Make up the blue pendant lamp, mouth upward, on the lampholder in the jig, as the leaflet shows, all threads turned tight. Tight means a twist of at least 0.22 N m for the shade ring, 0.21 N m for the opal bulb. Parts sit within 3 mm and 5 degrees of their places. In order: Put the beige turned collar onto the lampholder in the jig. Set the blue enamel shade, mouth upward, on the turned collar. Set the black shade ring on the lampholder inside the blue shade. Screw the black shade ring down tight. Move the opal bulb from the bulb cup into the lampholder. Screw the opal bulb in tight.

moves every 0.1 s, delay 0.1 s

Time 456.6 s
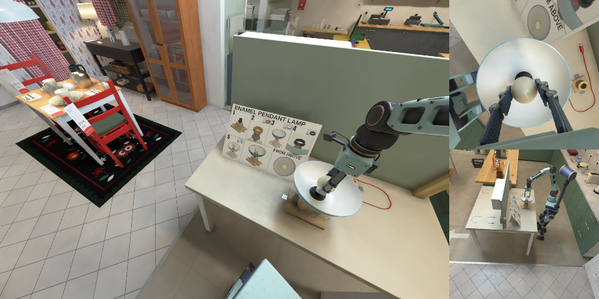C547 R591615319501600500572499569057e567504246 E548547

R501502499499551501500
R501502499499551501500
R501502499500551501500
R501502499500551501500
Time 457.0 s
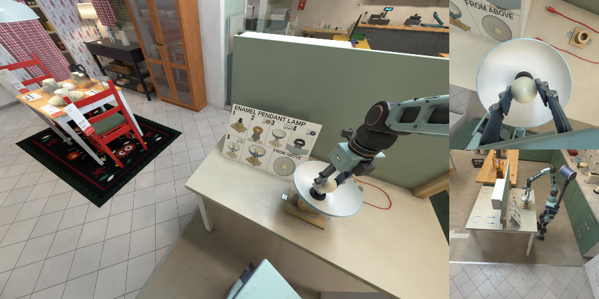C547 R591615320501600500600499499057e564503248 E548547

R501502499500552501500
R501502499500551502500
R501502499500550502500
R501502499500551501500
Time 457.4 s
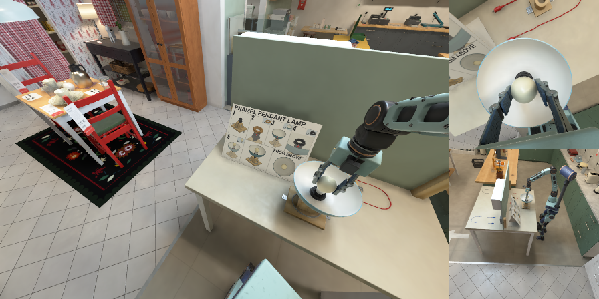C547 R591616319501600500571499429057e562503249 E548547

R501502499501551500500e499499500
R501502499501551500500
R501502499501551501500
R501502499501551501500
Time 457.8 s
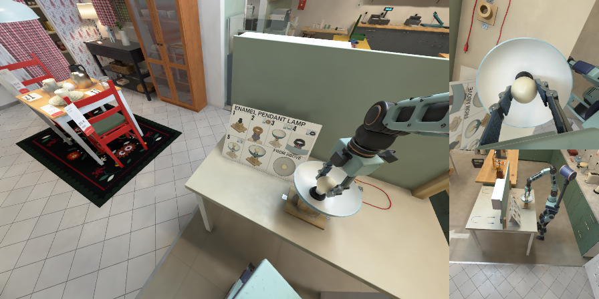C547 R591616319501600500501500400057e561503250 E548547

R501502499500551500500
R501502499500551500500
R501502499500551500500
R501502500500551500500
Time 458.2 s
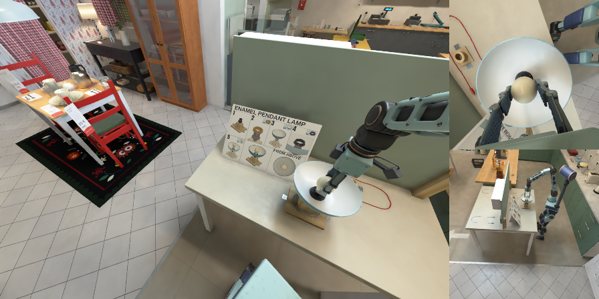C547 R591616319500600500431500428057e559503250 E548547

R501502500500549500500
R501502500500533500500
R501501500500513500500
R501501500500503500500
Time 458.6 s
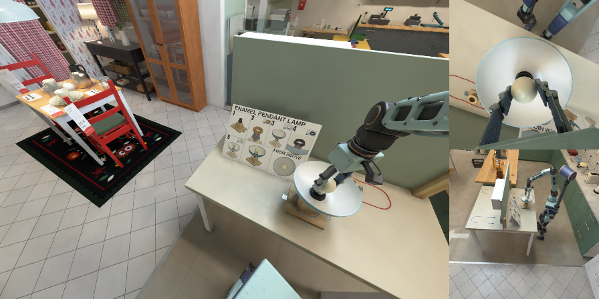C547 R591616319500600500401500486057e557503251 E548547

hold
R501501500500500500513
hold
hold
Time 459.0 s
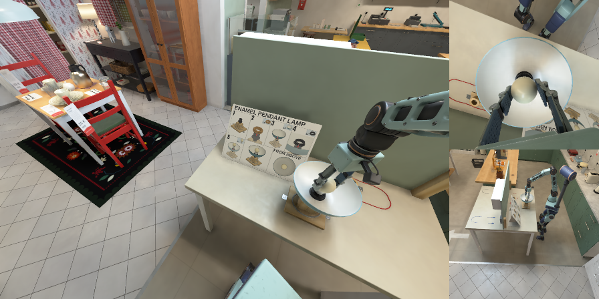C547 R591616319500600500401500489058e557503251 E548547

hold
R500500500500498500500
R500500500500482500500
R500500500500462500500
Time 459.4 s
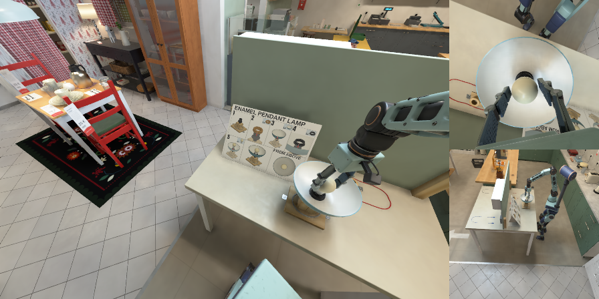C547 R591616319500600500401500487070e557503251 E548547

R499500500500452500500
R500500500500450500500
R500501500500449500500
R500500500500449499500
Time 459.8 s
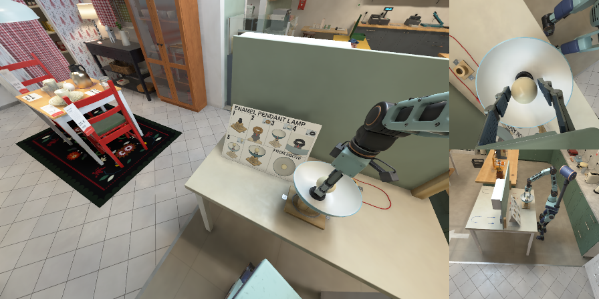C547 R591616319500600500429500429070e559503251 E548547

R500500500500449499500
R500500500500449500500
R500500500500450500500
R500500500500450500500
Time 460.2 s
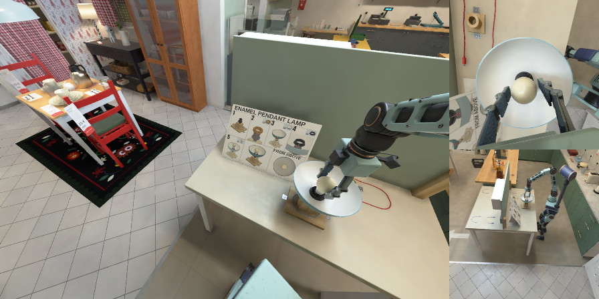C547 R591616319501600500499500400070e560503250 E548547

R500500500500449500500
R500500500500449500500
R500500500500450500500
R500500500500450499500e508501496
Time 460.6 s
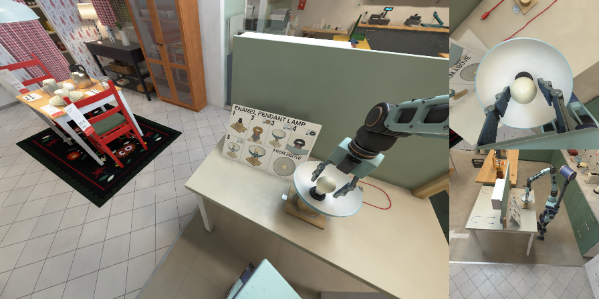C547 R591616319500600500570500428070e562503249 E548547

R500500500500449499500
R500500500500450500500
R499500500500449500500
R500500500500450500500
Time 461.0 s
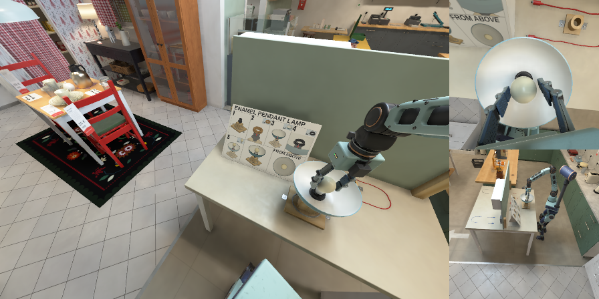C547 R591616319501600500600499497070e565504248 E548547

R500500500500450500500
R500500500500449500500
R500500500500449499500
R500500500501449499500
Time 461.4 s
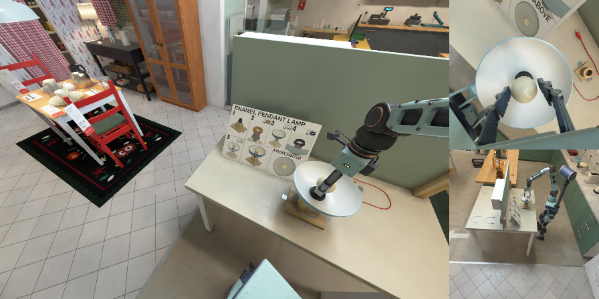C547 R591616319500600500574500568070e568504246 E548547

R500500500500449500500
R500500500500449500500
R500500500500450500500
R500500499500450499500
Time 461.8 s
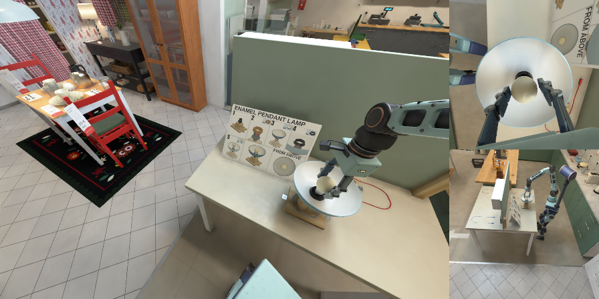C547 R591616319500600500505500600070e571505245 E548547

R500500500501449500500
R500500500501451500500
R500500500500468500500
R499500500500487500500
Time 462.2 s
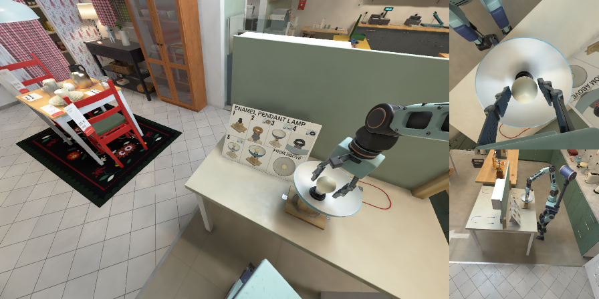C547 R591616319500600500434500575070e575506243 E548547

hold
hold
R501500500500501500482
hold
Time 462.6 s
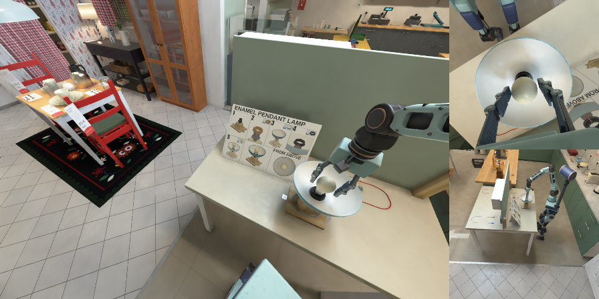C547 R591616319500600500426500567070e576506243 E548547

hold
R500500500
hold
hold
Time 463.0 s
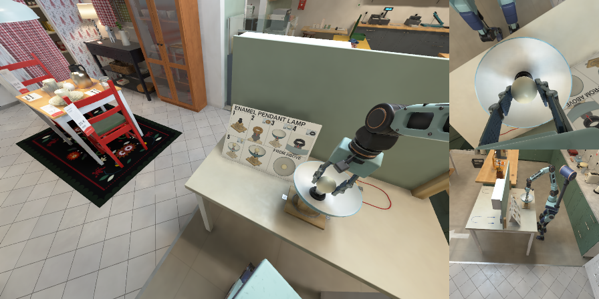C547 R591616319500600500426500568057e576506243 E548547

R500500499500501500492
R500500499500517500500
R500500500499538500500
R500500500499549500500
R501500499499551500500
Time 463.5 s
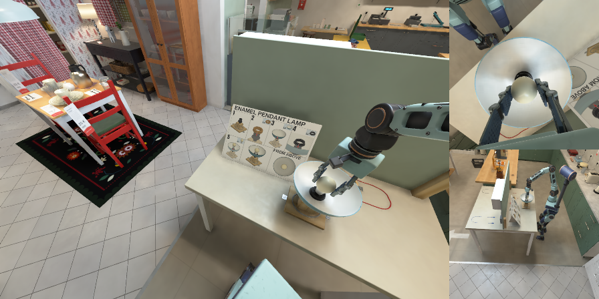C547 R591616319500600500448500585057e574506243 E548547

R501501499499551500500
R501501499499551500500
R501501499499551501500
R501501499499551501500
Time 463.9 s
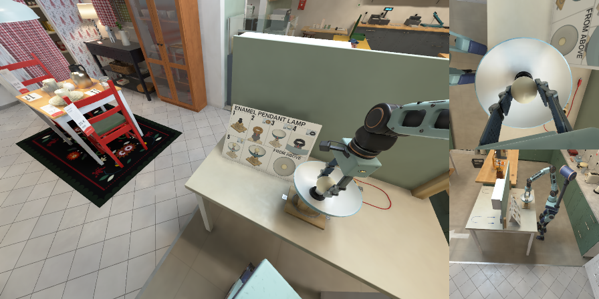C547 R591616319501600501522499597057e569504245 E548547

R501501499499551501500
R501501499499551501500
R501501499499551501500
R501501499499551501500
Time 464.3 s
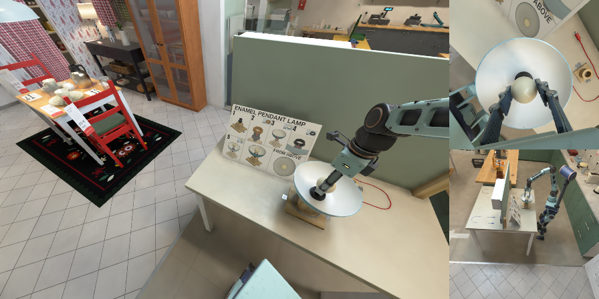C547 R591616319501600501584499554057e566504247 E548547

R501501499499551502500
R501501499500550502500
R501501499500550501500
R501501499500551501500
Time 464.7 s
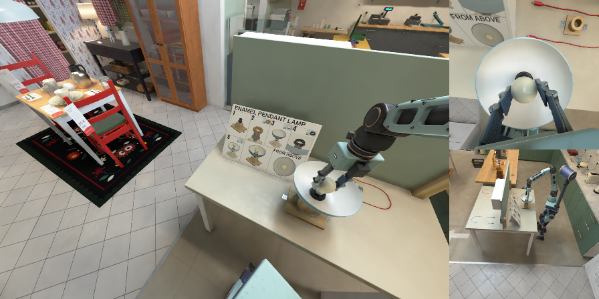C547 R591617319501600500598499479057e563503248 E548547

R501501499500552501500e500500501
R501501499500550502500
R501501499501550502500
R501501499501551501500
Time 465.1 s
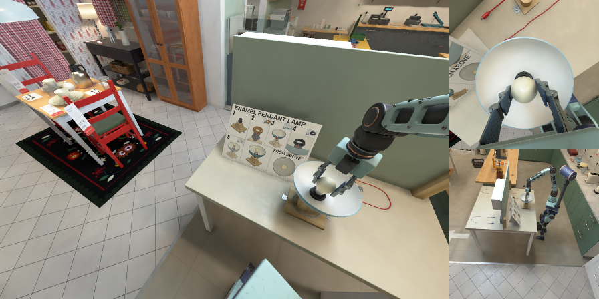C547 R591617319501600499556499417057e562503249 E548547

R501501499501551500500
R501501499501551500500
R501501499501551500500
R501501499501551500500
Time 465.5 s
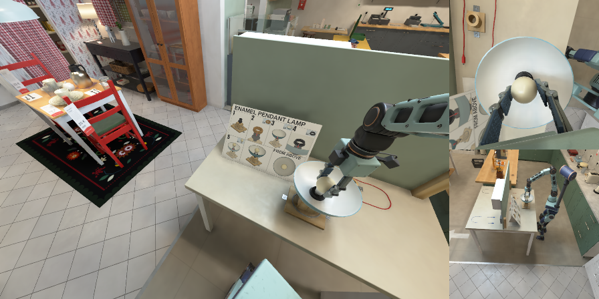C547 R590617319501600499481500402057e560503250 E548547

R501501499501551500500
R501501499501551500500
R501501499500545500500
R501501499500537500500
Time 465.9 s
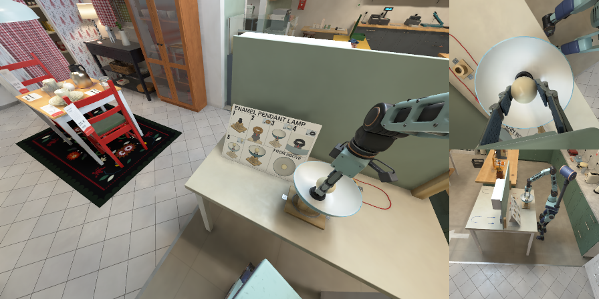C547 R590617319500600500418500443057e558503251 E548547

R501501499500529500500
R501501499500521500500
R501501499500512500500
hold
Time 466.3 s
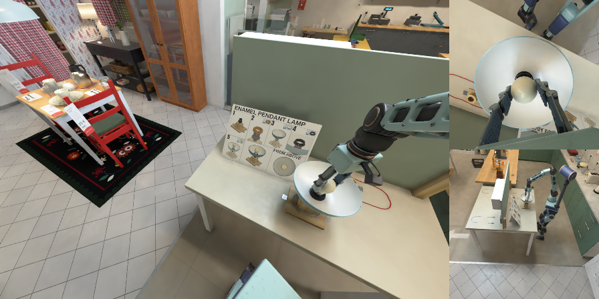C547 R590617319500600500401500484057e557503252 E548547

hold
R501501499500501500527
hold
hold
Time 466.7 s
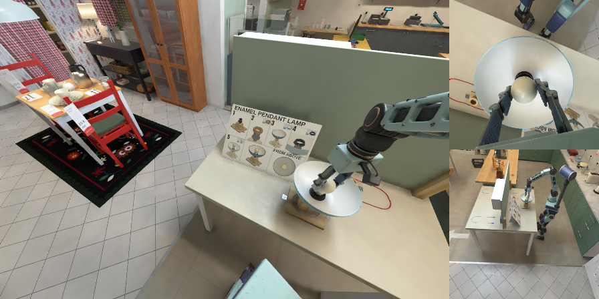C547 R590617319500600500401500488058e557503251 E548547

hold
hold
hold
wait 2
R500484500
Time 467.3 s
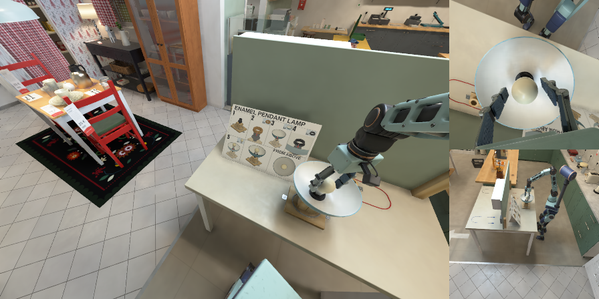C547 R591617319500600500401500488084e557503252 E548547

R500467500
R500455499
R499449498
R496449494
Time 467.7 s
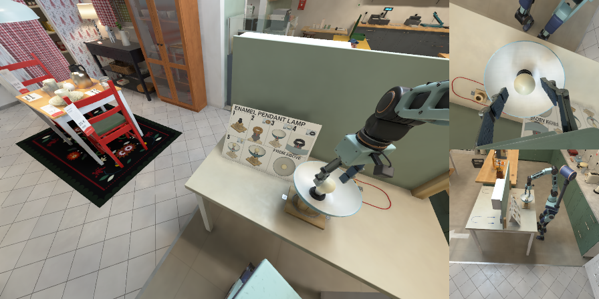C547 R591605319501600501401501488084e554501247 E548547

R494453489
R493465489
R495476491
R497489495
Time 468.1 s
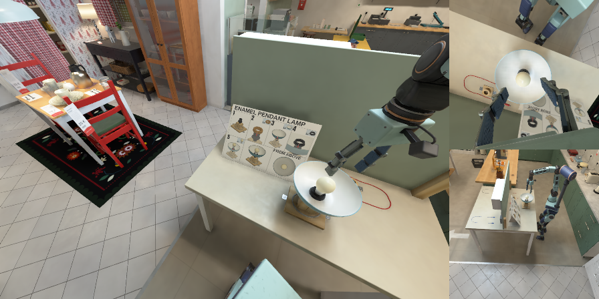C547 R588585315501600501401501488084e549499238 E548547

hold
hold
hold
hold
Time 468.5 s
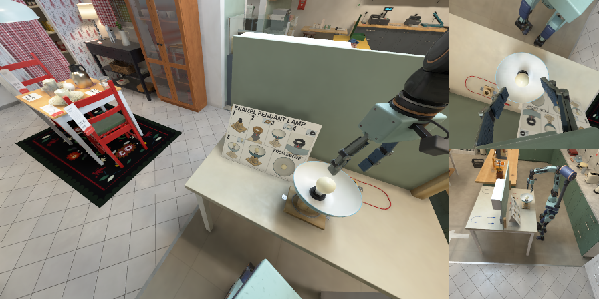C547 R588582314500600500401501488084e548499237 E548547

hold
hold
hold
hold
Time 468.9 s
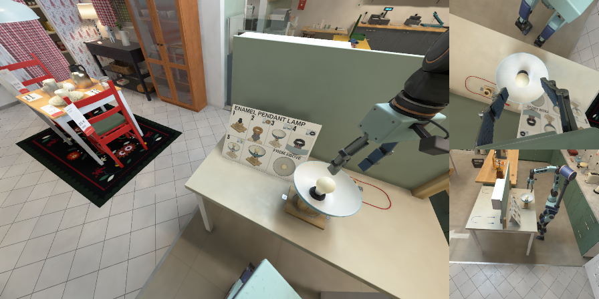C547 R588582314500600500401500488084e548499237 E548547

hold
hold
hold
hold
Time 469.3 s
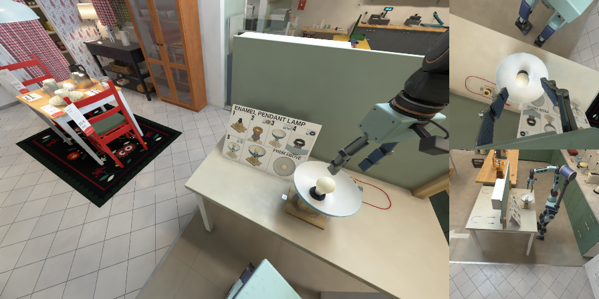C547 R588582314500600500401500488084e548499237 E548547

done
